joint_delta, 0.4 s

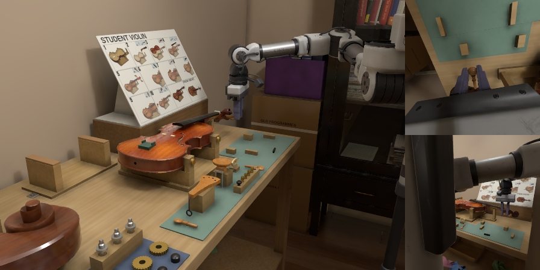R joints 74 102 -94 105 -82 85 32, 697 -194 87, -1 -5 -100, 4 100 -5, 20. Torso joints 628. Base. Camera 342 1081 464, 34 -88 -33, -93 -36 0

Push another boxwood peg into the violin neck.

R488499498482500502494481 B500500500
